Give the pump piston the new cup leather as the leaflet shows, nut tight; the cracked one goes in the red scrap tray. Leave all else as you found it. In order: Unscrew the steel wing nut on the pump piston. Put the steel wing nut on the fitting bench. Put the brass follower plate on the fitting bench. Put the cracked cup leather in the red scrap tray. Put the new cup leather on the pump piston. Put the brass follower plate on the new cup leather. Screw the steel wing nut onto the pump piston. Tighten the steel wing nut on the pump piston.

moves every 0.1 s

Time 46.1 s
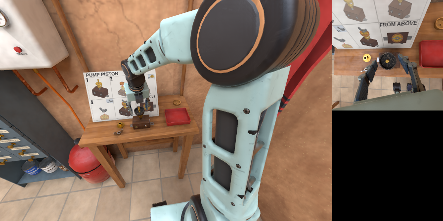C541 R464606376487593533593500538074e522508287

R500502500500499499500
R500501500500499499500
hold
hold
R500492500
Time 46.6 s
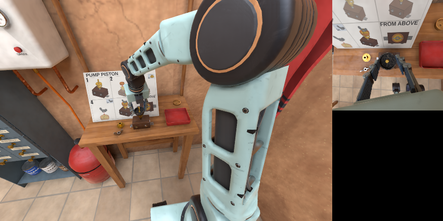C541 R463607376487593533592499539055e522508288

R500483500500500500490
R500478500
R501478501
R508483503500502500500
R518489505500505500500
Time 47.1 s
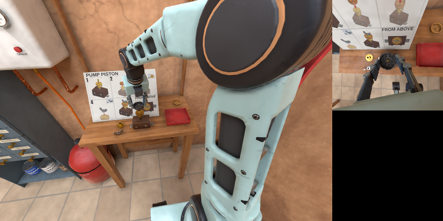C541 R465597376487593533592499538054e523507284

R532500509500507500500
R543510512499509500500
R548517513499510500500
R549519513500510500500
R549521513501510500500
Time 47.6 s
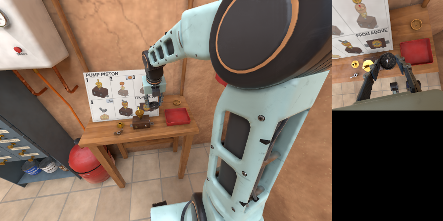C541 R487602382492594534597500523054e527506283

R549522513500509500500
R548524513500509499500
R546525512500509499500
R540524510500509500500
R533521509500508500500
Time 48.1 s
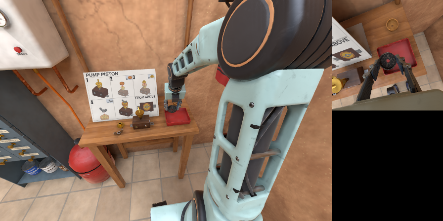C541 R510613388497594535600500508054e530508289

R523518506500505499500
R513514503500503499500
R505507501
hold
hold
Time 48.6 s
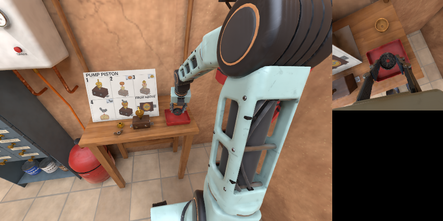C541 R519621390500594535600500500054e532509293

R500508500
R500518500
R500522499
R500519499
R500514500
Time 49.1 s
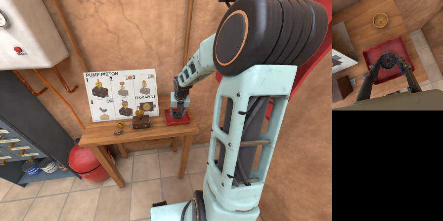C541 R519629390500594535600500500054e532511297

R500509500
R500505500
R500503499500500500515
hold
R500500500
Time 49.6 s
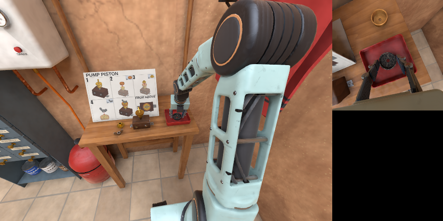C541 R519632390500594535600500500066e531512298

hold
hold
hold
R500491500
R500482501e497495489
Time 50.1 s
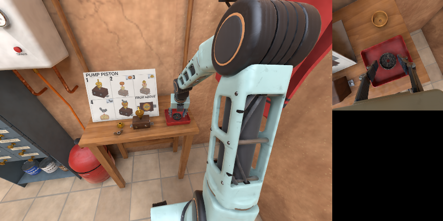C541 R519629390500594535600500500070e532511297

R500475507501501500500
R500474516501501500508
R502479530
R503486543501501501500
R503492550501502501500
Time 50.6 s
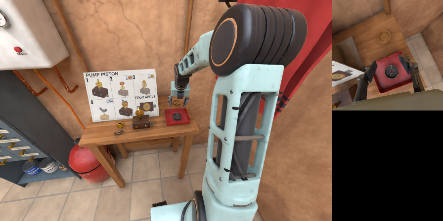C541 R519619403500593536600500499078e532513301

R503495550502502500500
R503498549502502500500
R503502545502502500500
R502507535
R501511522502501500500
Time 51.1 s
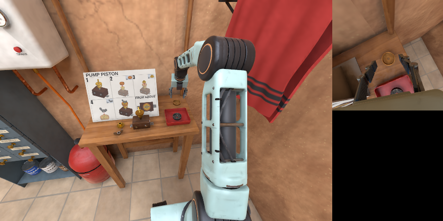C541 R521619428501593537600500495078e532525319

R500511510
R500509503502500500500
R500505500
R500502500
hold
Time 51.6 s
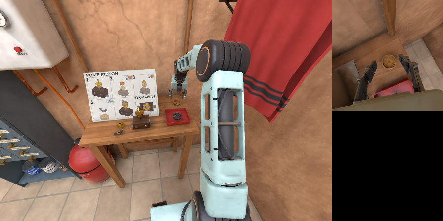C541 R521623430501592539600501495078e532527321

hold
R500508498
R500517496
R500521497e505505505
R500519499
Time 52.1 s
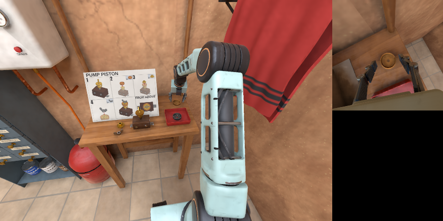C541 R521629428501592539600500495078e533528322

R500514500
R500509500
hold
hold
R500500500
hold
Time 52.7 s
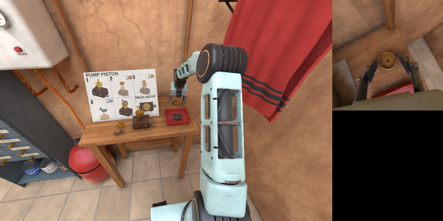C541 R521633429501592539600500495078e533529324

R500500500500500500470
R500500500500499500500
hold
R500500500500499500500
hold
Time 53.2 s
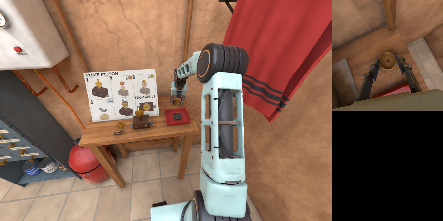C541 R521633429501592539600500496056e533529324

hold
hold
hold
R500491500
R499480499
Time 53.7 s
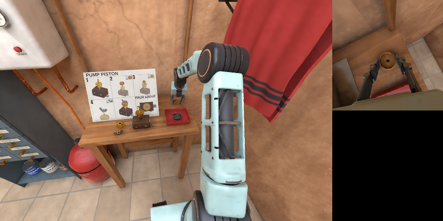C541 R521632428501592539600500497056e533529323

R495468495500498500500
R488463490500496500500
R481462483500495500500
R474465477499494499500
R470470472499494500500
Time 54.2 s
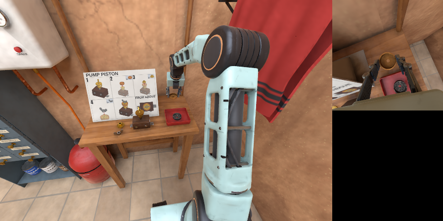C541 R513613421499592539600500504056e532520313

R467473470499494500500
R466476469500493500500
R464479468500493500500
R465482467499493500500
R464483466499493500500
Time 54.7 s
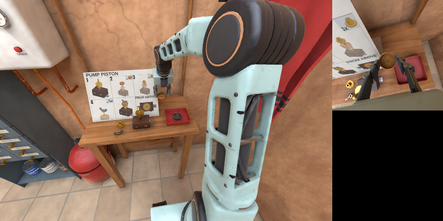C541 R493599402493592539598500518056e529512298

R463485466499493500500
R463487466499493500500
R463489466499493500500
R464490466500493500500
R465493468500493501500
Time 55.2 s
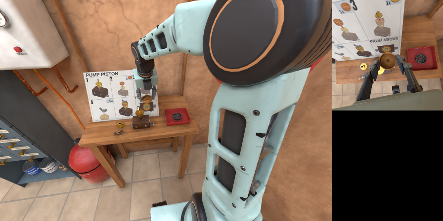C541 R472593384489592538595499530056e525507286

R468497471499493501500
R477503479499494500500
R486506487499496500500
R493507494
R498507498
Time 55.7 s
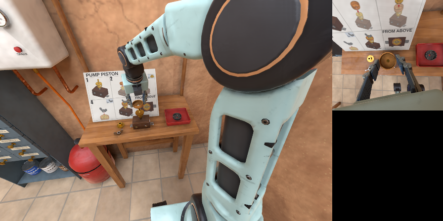C541 R463595375486592536593500537056e524506282

R500505500
hold
hold
R500503500
R500506500
R500507500
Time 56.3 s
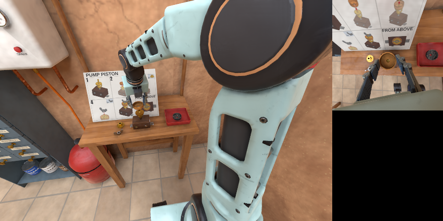C541 R463597375485592536593500537056e524507283

R500505500
R500503500
hold
hold
hold
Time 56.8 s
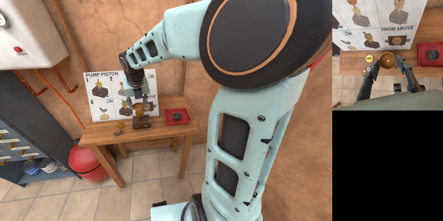C541 R463599375485592536593500537056e524507284

R500508500
R500516500
R500518500
R500514499
R500510500
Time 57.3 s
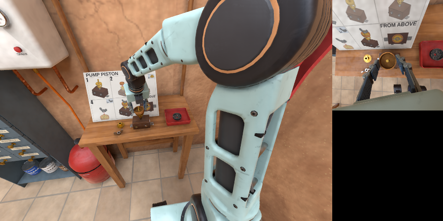C541 R463605375485592536593500537056e523507286

R500506500
R500503500
hold
hold
R501501500500500500516
hold
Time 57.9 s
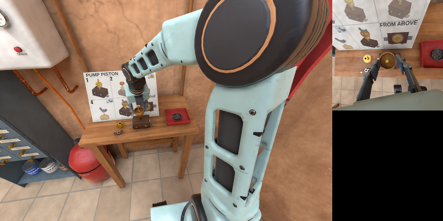C541 R463607376485592536593501537057e523508287

R500501500
hold
hold
hold
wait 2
R500490500
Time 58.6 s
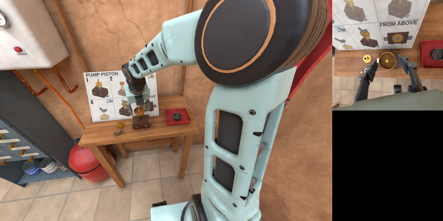C541 R463607375485592536593500537072e523508287

R499480502
R493478509497501499500
R484483517494502497468
R470497522490503496500
R458508521487504496500
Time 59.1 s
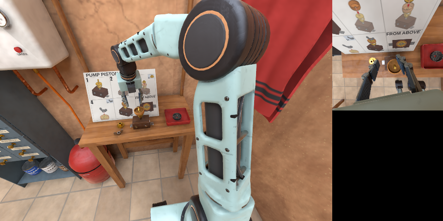C541 R456598382489595529594500535060e519512297

R453520511485505495500e460538554
R453526497486505495500
R458529484488505496500
R467530478490504497500
R477528479493503498500
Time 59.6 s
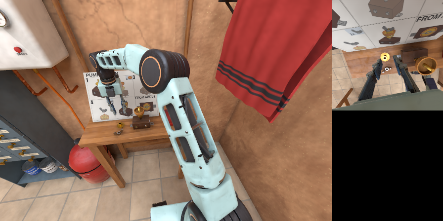C541 R434612379499600504597500526040e499531317

R487525486496502499500
R495519493498501500500
R499513498
R500506500
R500502500
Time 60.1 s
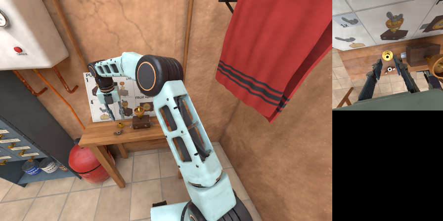C541 R431621375500600500597500524040e496534319

hold
hold
R500508500
R500516500
R500520500
R501519500
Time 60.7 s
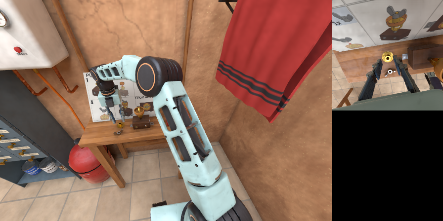C541 R430627375500600500597500524040e496535320

R501514500
R500509500
R500504500
hold
hold
